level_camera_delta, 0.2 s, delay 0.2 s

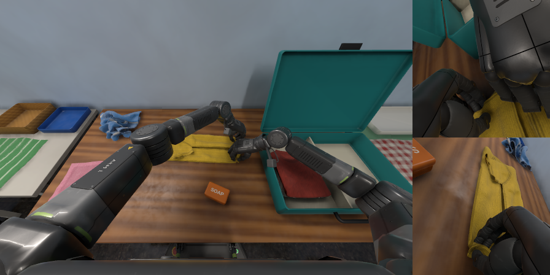R 146 575 325, -7 100 2, -96 -7 26, 6, tips 16 40 121, 21 59 124, 4 62 124, -12 61 122, -28 63 110. L 147 574 438, -6 100 0, -99 -6 -8, 7, tips 16 -39 122, 21 -60 124, 4 -62 124, -13 -60 122, -28 -62 109. Base. Head 0 48. Camera 590, 0 78 62, 100 0 0

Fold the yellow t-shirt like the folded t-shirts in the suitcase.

R495501501500500500494t500503499i500496500m500497500r500498500l500498500 L493503499500500501493t501495499i500505499m500503500r500503500l500504500 B500500500
